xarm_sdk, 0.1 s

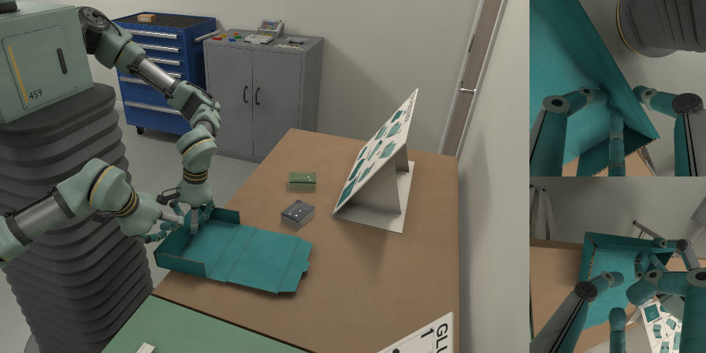R 442 -87 99, 7 52 -85, 15 84 52, 10, tips 0 0 147, 17 9 108, -17 10 109. L 435 44 29, -15 -1 -99, -99 -5 15, 32, tips 0 29 145, 18 -12 143, -18 -12 143. Base. Camera 926 -646 688, -32 79 -53, 92 38 1
right.set_servo_cartesian([441.6, -87.0, 98.8, 148.5, -1.3, 170.4])
right.set_gripper_position(60)
right.move_thumb(0.0, -0.2, 146.6)
right.move_index(16.8, 9.4, 108.2)
right.move_middle(-17.0, 9.6, 108.5)
left.set_servo_cartesian([435.3, 43.6, 28.6, 171.4, 0.1, -87.1])
left.set_gripper_position(191)
left.move_thumb(0.0, 28.6, 145.2)
left.move_index(18.2, -12.2, 143.0)
left.move_middle(-17.6, -12.1, 143.3)
base.move(0.0, 0.0, 0.0)

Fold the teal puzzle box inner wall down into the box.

right.set_servo_cartesian([432.2, -94.9, 94.5, 144.1, -0.3, 159.0])
right.set_gripper_position(61)
right.move_thumb(0.0, -0.4, 147.1)
right.move_index(16.9, 9.4, 108.8)
right.move_middle(-16.9, 9.5, 108.6)
left.set_servo_cartesian([432.6, 43.1, 24.5, 166.2, -0.1, -87.0])
left.set_gripper_position(0)
left.move_thumb(0.0, 6.3, 135.2)
left.move_index(-3.6, 1.9, 129.7)
left.move_middle(3.7, 2.2, 129.4)
